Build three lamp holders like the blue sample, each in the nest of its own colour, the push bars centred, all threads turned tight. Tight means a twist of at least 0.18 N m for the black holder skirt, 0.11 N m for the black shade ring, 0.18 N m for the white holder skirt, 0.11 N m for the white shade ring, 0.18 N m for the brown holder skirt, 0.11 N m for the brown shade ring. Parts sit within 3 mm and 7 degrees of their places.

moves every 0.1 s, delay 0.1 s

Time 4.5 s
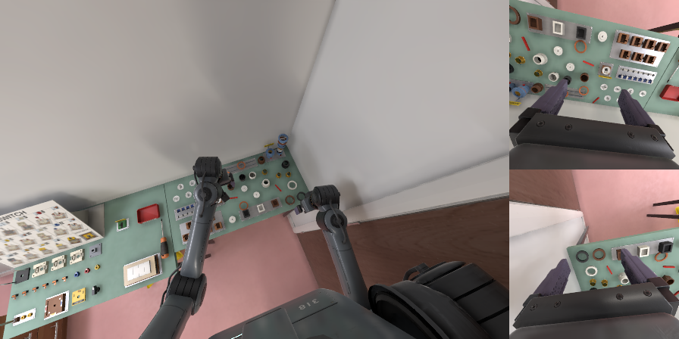C568 R560696281500600500406500466094e577647193 L465679299500600500406500467094e453649213

hold
B500504504
B500513516
B500525532
B501538546
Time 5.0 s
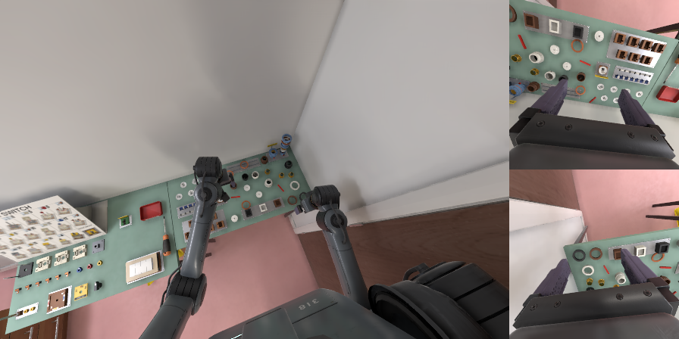C567 R556695283500600500406500465094e573646194 L461678300500600500406500465094e449648214

B502547557
B504553565
B506556569
B507556569
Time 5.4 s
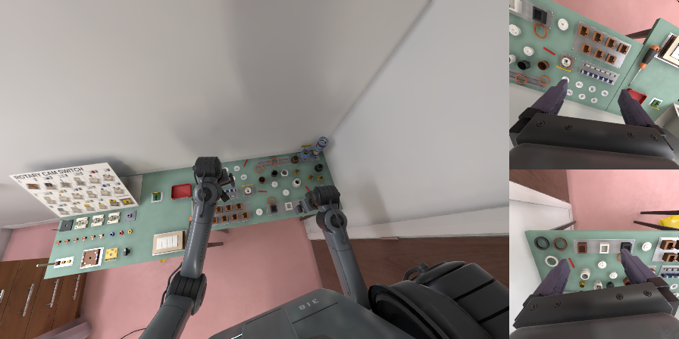C567 R546697288500600500408500461094e567648200 L450680300500600500408500461094e443649213

B506552565
B505546557
B505537545
B504525531
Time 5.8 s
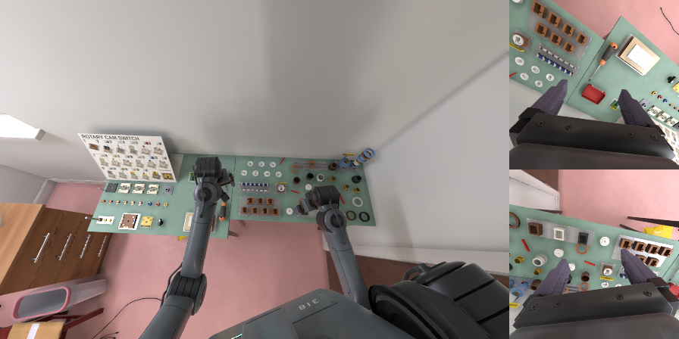C567 R551697285500600500407500463094e571648197 L456680300500600500407500464094e447649214

B502512516
hold
hold
hold
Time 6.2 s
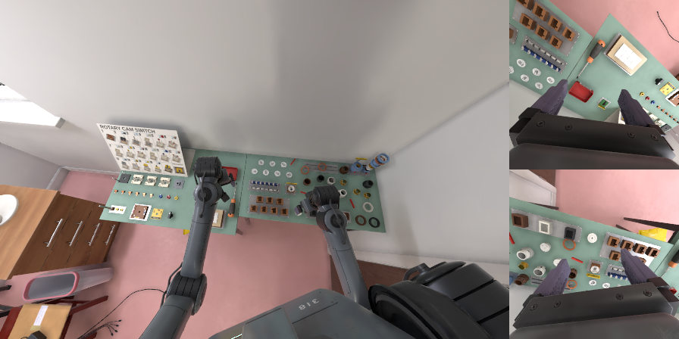C567 R558695286500600500406500465094e575646197 L463678302500600500406500466094e451647216

hold
hold
hold
hold
R499500503501499500500
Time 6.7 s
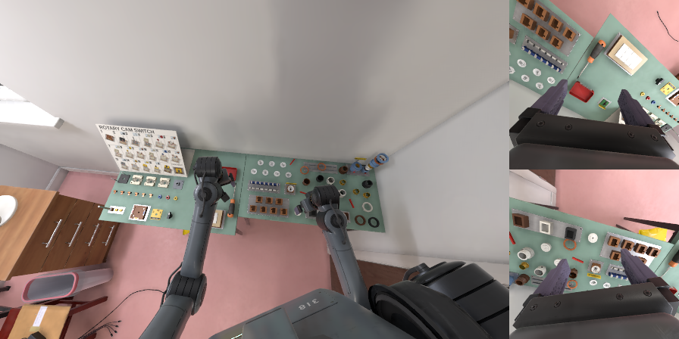C567 R558695285500600500406500467094e574646196 L464677303500600500406500467094e451647217

R496500510503495499500
R492500520506491498500
R488499530509487498500
R483499537512483498500
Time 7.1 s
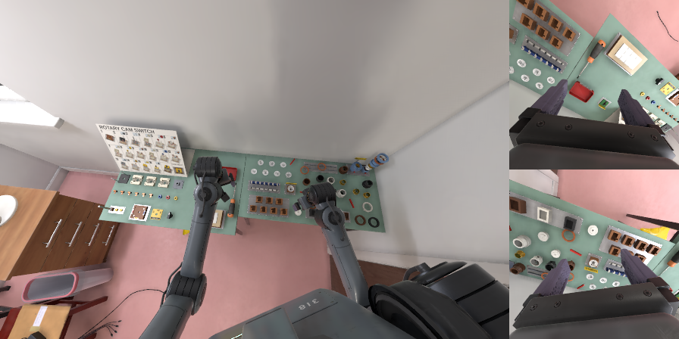C567 R554695294502600509412506454094e579647203 L462678302500600500406500466094e451647216

R477498543514479497500
R472496547515475497500
R469495550517472497500
R465496548517469496500e523500544
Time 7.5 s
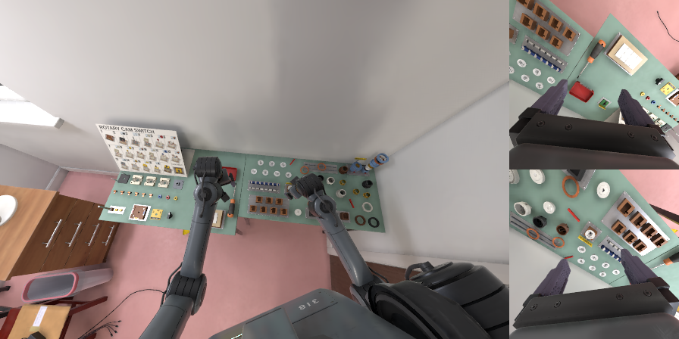C567 R545693311500596528429520432094e584649212 L464677303500600500405500467094e451647217

R465497543516467495500e528495550
R468500538514465495500e528490551
R474505531512464494500e528486550
R484509524509464493500e529481550
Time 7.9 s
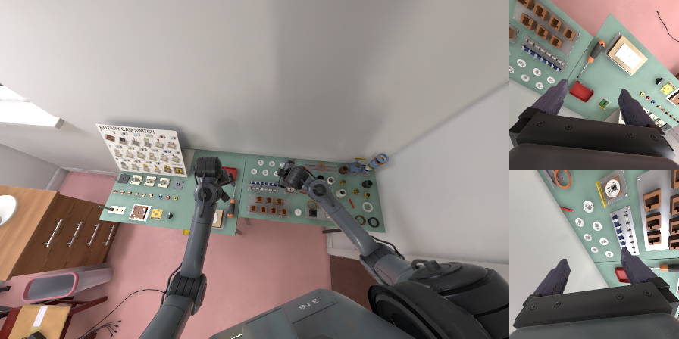C567 R530694330487587548479544413094e599645240 L464678303500600500406500467094e451647217

R498513518504466492500e529474550
R513516514500469491500e528468548
R529517511497472490500e528464544
R546516508493476489500e527461539
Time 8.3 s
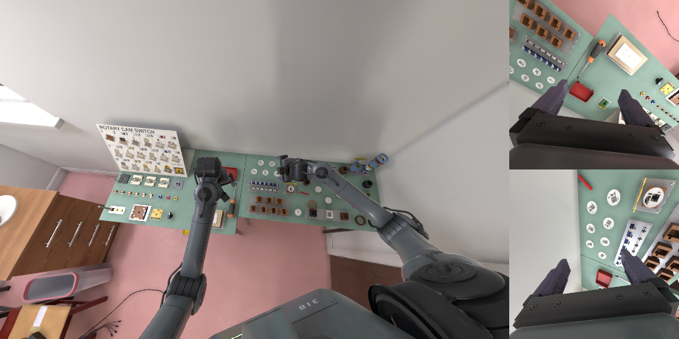C567 R532699337478588543522547414094e609636256 L464677303500600500406500467094e451647217

R560512505490482488500e525459534
R569506503488487488500e523459527
R574500500487491489500e521461521
R574494498487495490500e519463515
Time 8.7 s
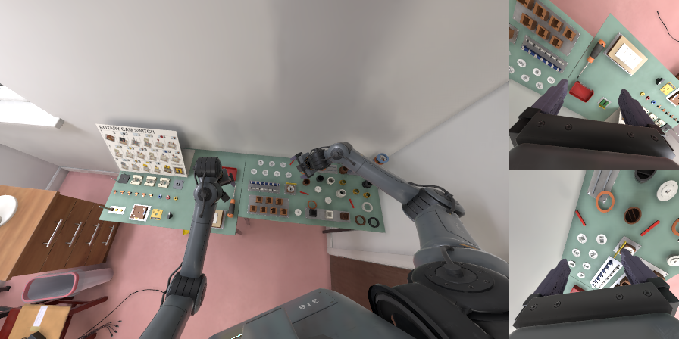C567 R564703338487597521552525418094e623614272 L464678303500600500406500467094e451647217

R569490495488499491500e516467511
R557487494489502493500e512473508
R544486495491503495500e508479506
R533487496493502496500e506484504
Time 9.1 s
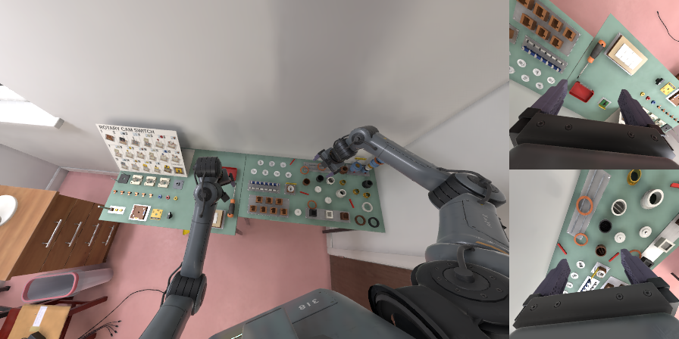C567 R590698336497600505552505415094e629602276 L464677303500600500406500467094e451647217

R522490496495502497500e504490502
R511495497e502495501
hold
R500500500
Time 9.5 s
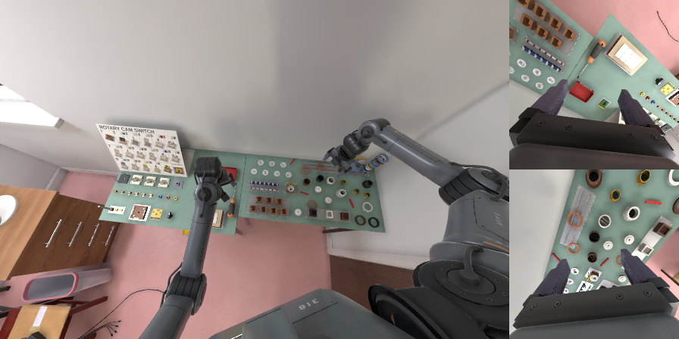C567 R594695336500600500552500415094e629599278 L462677302500600500406500466094e451647216

hold
hold
R500501500
R500504500e499504501 L500504500e500504500
R500510500e499511501 L500510500e500510500
